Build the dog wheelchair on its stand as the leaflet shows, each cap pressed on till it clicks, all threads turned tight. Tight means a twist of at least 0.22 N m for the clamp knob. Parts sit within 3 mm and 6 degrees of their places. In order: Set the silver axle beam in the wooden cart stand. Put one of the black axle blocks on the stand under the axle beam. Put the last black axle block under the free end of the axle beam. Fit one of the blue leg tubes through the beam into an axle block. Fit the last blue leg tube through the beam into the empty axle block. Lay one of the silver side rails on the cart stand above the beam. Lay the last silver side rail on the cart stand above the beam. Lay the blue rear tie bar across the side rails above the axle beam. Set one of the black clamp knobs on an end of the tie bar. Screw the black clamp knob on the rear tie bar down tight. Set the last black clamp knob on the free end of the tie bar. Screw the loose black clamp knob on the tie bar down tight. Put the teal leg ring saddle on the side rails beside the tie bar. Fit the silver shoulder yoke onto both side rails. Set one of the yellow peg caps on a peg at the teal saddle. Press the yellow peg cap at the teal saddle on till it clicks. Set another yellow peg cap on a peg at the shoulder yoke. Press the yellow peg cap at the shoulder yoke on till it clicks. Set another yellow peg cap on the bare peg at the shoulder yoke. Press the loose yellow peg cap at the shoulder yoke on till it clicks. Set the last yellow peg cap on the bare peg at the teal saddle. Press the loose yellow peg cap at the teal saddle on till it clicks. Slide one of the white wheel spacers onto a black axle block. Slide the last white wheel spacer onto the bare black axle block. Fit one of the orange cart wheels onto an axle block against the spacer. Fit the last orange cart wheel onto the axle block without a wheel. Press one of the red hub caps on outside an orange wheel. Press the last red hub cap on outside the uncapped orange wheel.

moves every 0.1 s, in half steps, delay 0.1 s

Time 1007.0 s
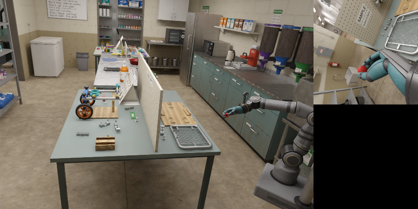C523 R608628534440500420434557549017t513523605i517553605m504553605e718615516

Rm500498499 B500502500
B502505499
B504509497
B506514495
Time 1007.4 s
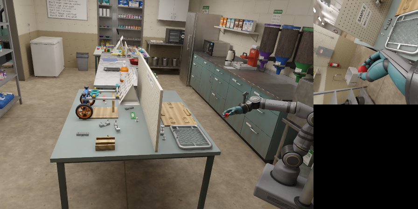C523 R607628533440500420435557549017t513523605i517553605m504553605e716615514

B508517494
B509521494
B510525493
B512529491
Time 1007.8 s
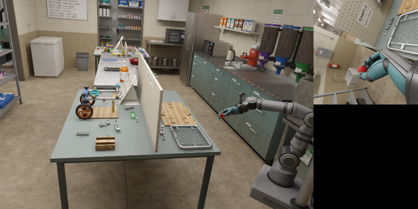C523 R599628531438500421435557550017t513523605i517553605m504553605e708615509

B514532489
B516536488
B517539488
B518542487
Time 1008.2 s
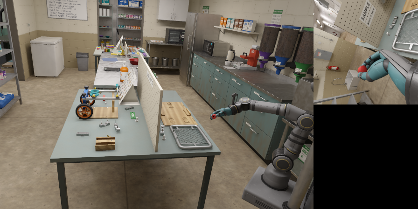C523 R583629527436501423438558553017t513523605i517553605m504553605e695615502

B519545486
B520548484
B522551483
B524554483
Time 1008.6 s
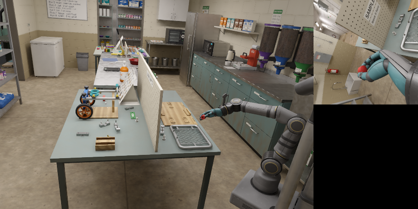C523 R571628523433500426439557555017t513523605i517553605m504553605e683615494

B525557482
B526560481
B527562480
B528563480
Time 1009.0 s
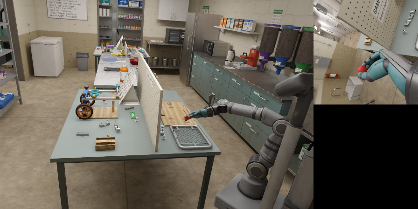C523 R545628517429500430443557559017t513523605i517553605m504553605e653615481

B529565479
B529566479
B532569480
B532569479
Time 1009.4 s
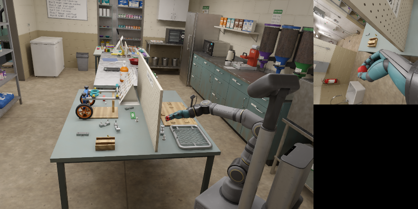C523 R520628514424500435446557562017t513523605i517553605m504553605e624615471

B531570477
B531571476
B531572476
B531572477
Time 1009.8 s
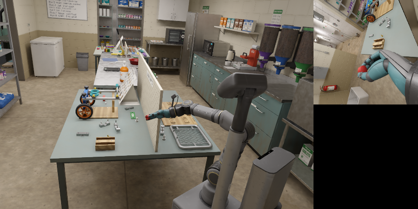C523 R495628512421500439450557565017t513523605i517553605m504553605e601615464

B531572477
Rt500508498i500493498 B532572477
B532572477
B532572477
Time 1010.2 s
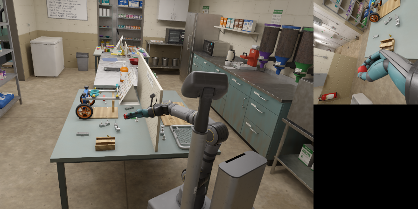C523 R463628511416500445455557569017t512523605i517553605m504553605e561615455

B531571477
B531570477
B531569478
B530568478
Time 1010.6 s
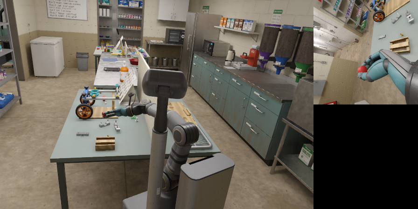C523 R439628513413500450459557571017t512523605i517553605m504553605e537615451

B529566479
B528564479
B527563480
B526561481
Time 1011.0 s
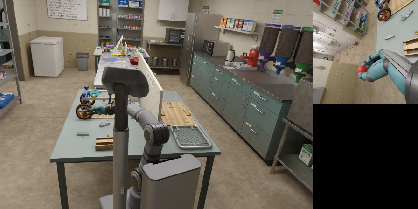C523 R410628516410500456464557574017t512523605i517553605m504553605e500615447

B526558482
B525556482
B523553482
B522551484
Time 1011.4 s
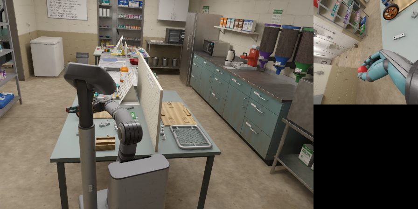C523 R390628520408500461468557575017t512523605i517553605m504553605e481615447

B521547485
B519544486
B518541487
B516538488
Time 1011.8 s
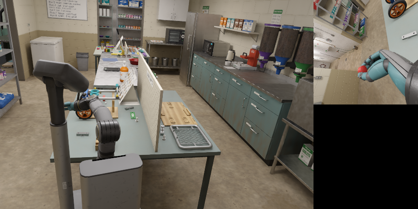C523 R371628524406500465472557577017t512523605i517553605m504553605e454615447

B515535489
B513531490
B512528491
B510524492
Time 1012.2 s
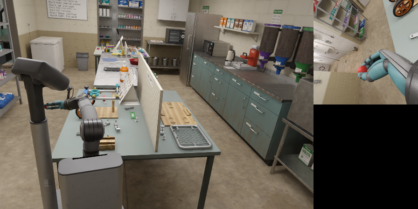C523 R360628527405500468474557578017t512523605i517553605m504553605e443615447

B508520494
B507516495
B505512496
B504508497
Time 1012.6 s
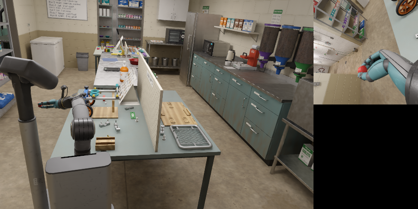C523 R352628529405500469475557578017t512523605i517553605m504553605e432615448

hold
hold
hold
hold
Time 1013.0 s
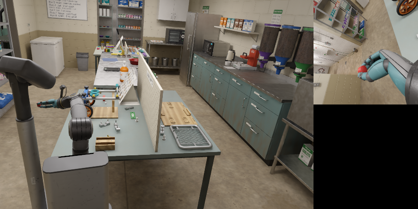C523 R351628530405500470475557578017t512523605i517553605m504553605e431615448

hold
hold
B500503497
B500508492
B500514486
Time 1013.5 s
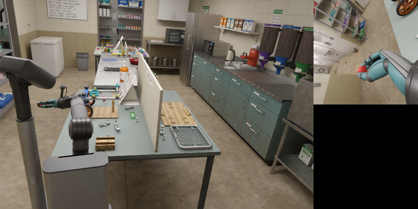C523 R352628530405500470476557578017t512523605i517553605m504553605e431615448

B500519481
B500524475
B500529470
B500534465
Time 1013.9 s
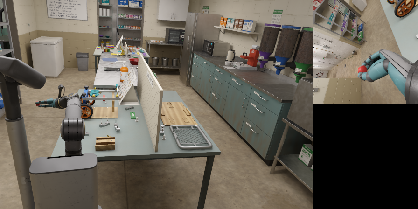C523 R348628532403500477481557580017t512523605i517553605m504553605e421615445

B501539460
B501544454
B501548450
B501552446
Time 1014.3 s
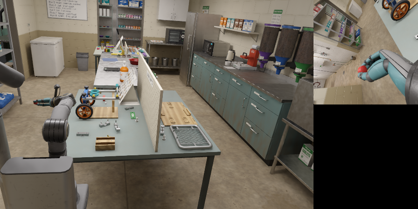C523 R344628536401500488490557581017t512523605i517553605m504553605e409615442

B502556442
B502560438
B503563434
B503566431
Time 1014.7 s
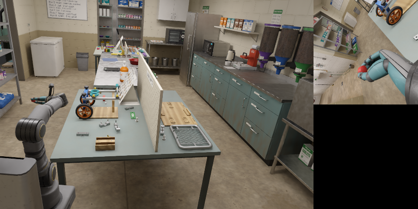C523 R336628545400500508506557582017t512523605i517553605m504553605e380615440

Ri500493498m500499500 B503569429
B503571426
B504573424
B504575422
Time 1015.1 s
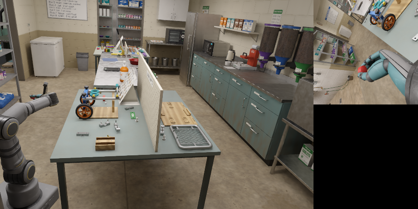C523 R331628556404500529524557579017t512523605i518553605m503554605e351615444

B504576421
B504577420
B504578419
B504578419
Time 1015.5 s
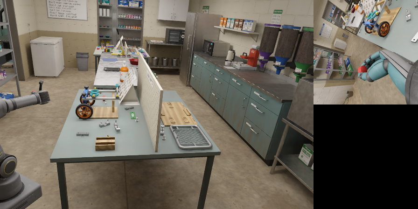C523 R328628569414500550541557571017t512523604i518553605m503554605e321615455

B504578420
B504577420
B504576421
B504574422
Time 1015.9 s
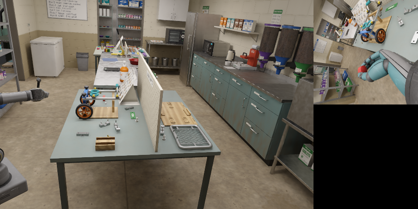C523 R327628580426500567555557561017t512523604i518553605m503554605e301615468

B504573425
B503571427
B503568429
B503565431
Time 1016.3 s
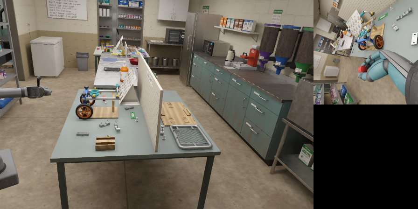C523 R330628594444500583568557546017t512523604i518553605m503554605e275615495

B503562435
B502559439
Rt502508498 B502555443
B501552447
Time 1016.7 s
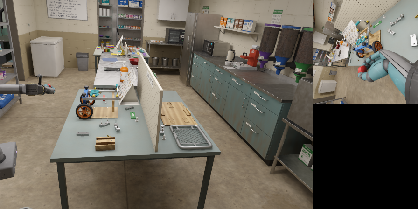C523 R334628604460500592575557533017t512523604i518553605m503554605e262615516

B501547451
B501543455
B501538460
B500533466
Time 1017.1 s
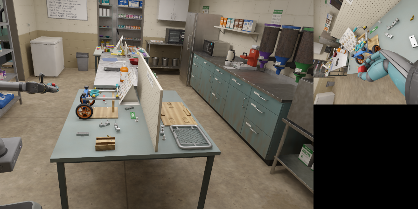C523 R338628610472500596579557522017t513523604i518553605m503554605e255615533

B500528471
B500523476
B500518482
B500512488
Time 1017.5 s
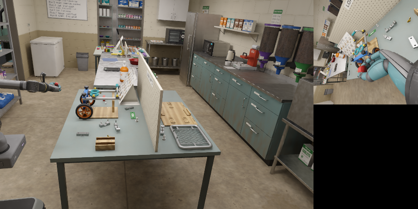C523 R341628614479500598580557517017t513523604i518553605m503554605e252615542

B500507493
hold
hold
hold
